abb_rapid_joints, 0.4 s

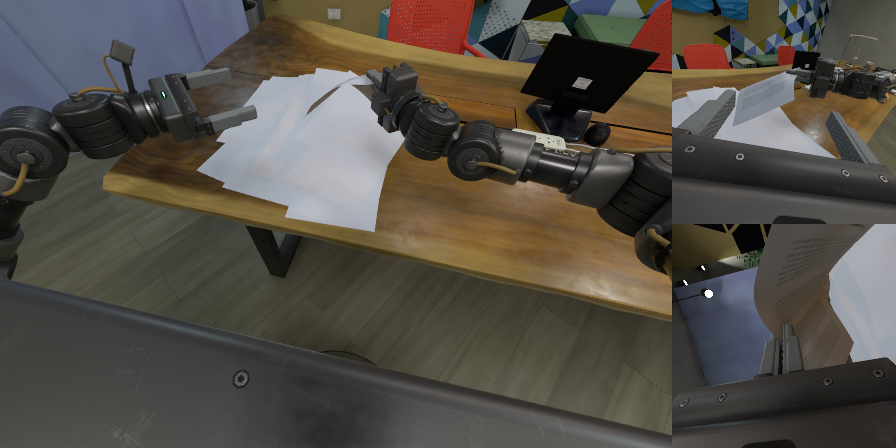R joints 77 19 -94 95 14 -40 -14, 697 59 225, 81 58 -6, -5 -4 -100, 2. L joints 15 59 3 129 -38 0 -104, 521 278 269, 69 -72 -7, -73 -69 -5, 110. Torso joints 644. Camera 119 15 546, 53 11 -84, 21 -98 0
T_ROB_R: MoveAbsJ [77.2,19.0,-94.3,95.2,13.5,-39.9,-14.0], vmax, fine, tool0;
T_ROB_R: g_MoveTo 1.6;
T_ROB_L: MoveAbsJ [15.1,58.5,2.9,129.1,-38.3,-0.5,-104.4], vmax, fine, tool0;
T_ROB_L: g_MoveTo 110.0;
Set_torso [644.2];

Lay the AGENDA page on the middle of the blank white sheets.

T_ROB_R: MoveAbsJ [76.7,2.7,-91.9,71.6,12.0,-31.7,-13.3], vmax, fine, tool0;
T_ROB_R: g_MoveTo 0.1;
T_ROB_L: MoveAbsJ [15.0,58.5,2.9,129.1,-38.3,-0.4,-104.5], vmax, fine, tool0;
